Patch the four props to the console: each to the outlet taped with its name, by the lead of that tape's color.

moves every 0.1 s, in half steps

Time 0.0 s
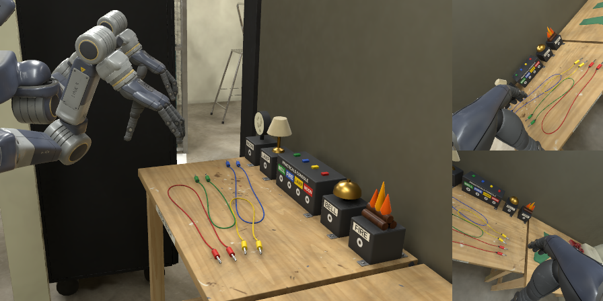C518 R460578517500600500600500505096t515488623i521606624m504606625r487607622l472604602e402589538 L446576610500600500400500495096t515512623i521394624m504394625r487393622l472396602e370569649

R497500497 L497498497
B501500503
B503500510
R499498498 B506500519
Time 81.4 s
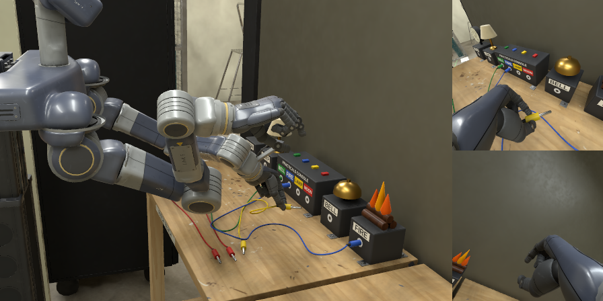C518 R534565477570570515568428515015t515526624i515568625m506544574r490540566l479539560e488607508 L541635554548587487480496402002t515465624i516440625m506455565r490457557l478459552e468610595

L491484575500464500500
L490490577500466500500
L487498581497466499500
L484508584494466500500e485510534
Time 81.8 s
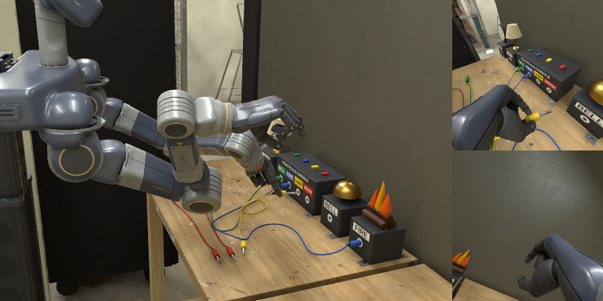C518 R534565477570570515568428515015t515526624i515568625m506544574r490540566l479539560e488607508 L539634571551586498506495400002t515465624i516440625m506455565r490457557l478459552e467610600

L481518587489468500500e480516540
L480528590487468499500e471524542
L482536589487470499500e468528539
L488540584488474498500e469524532
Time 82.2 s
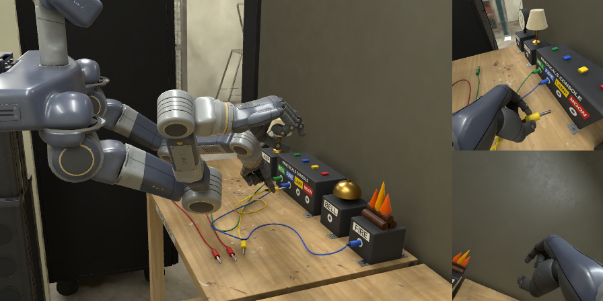C518 R534565477570570515568428515015t515526624i515568625m506544574r490540566l479539560e488607508 L536641591551586502529485405002t515465624i516440625m506455565r490457557l478459552e461615609

L503540572491478499500e478516522
L519538553493486499500e492504507
L529536534496492500500
L530528520t501493498i501507498
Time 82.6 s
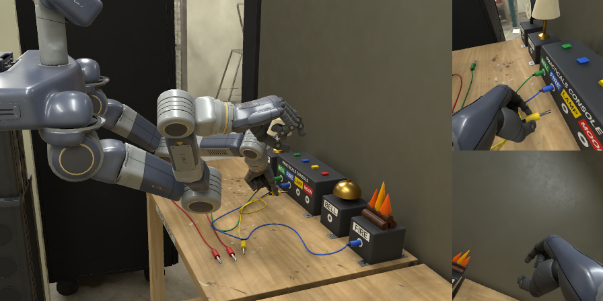C518 R534565477570570515568428515015t515526624i515568625m506544574r490540566l479539560e488607508 L541649602551586503538480410002t515465624i516440625m506455565r490457557l478459552e458617611

L523518510t501491498i501508498m500500499l500500499
Lt501493498i501507498r500500499
L500500500i501506498
hold
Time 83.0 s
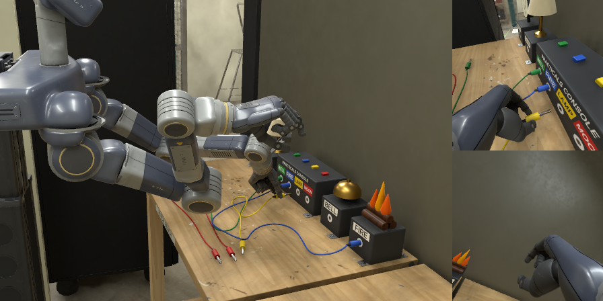C518 R534565477570570515568428515015t515526624i515568625m506544574r490540566l479539560e488607508 L543651602551586503538480409002t516465624i516440625m507455564r490457556l478459551e459616610

Lt500494498
Lr500500501
L498498501499502498500
L498496501501506497500
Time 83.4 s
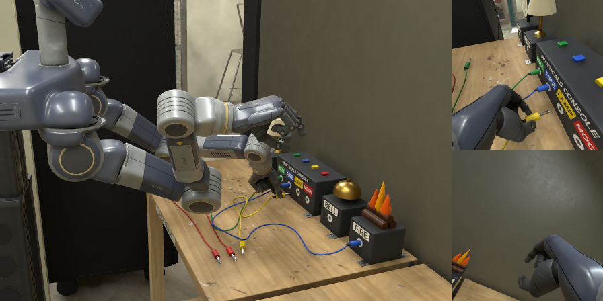C518 R534565477570570515568428515015t515526624i515568625m506544574r490540566l479539560e488607508 L543651603552586502536480409002t516465624i516440625m507455564r490457557l478459551e459617611

L500494500502506499500
L499494498502506499500
L499496498499506498500
hold
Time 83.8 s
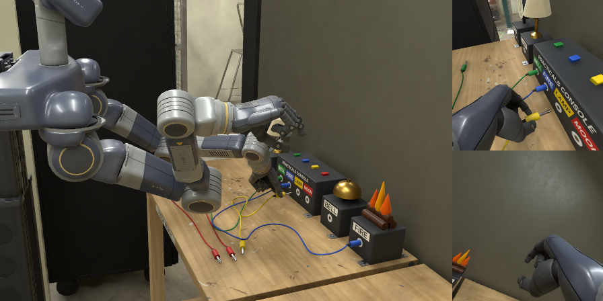C518 R534565477570570515568428515015t515526624i515568625m506544574r490540566l479539560e488607508 L543650602552585500532480407002t516465624i516440625m507455564r490457557l478459551e458617612

hold
L508498503
L517498506500498500500
L518498508
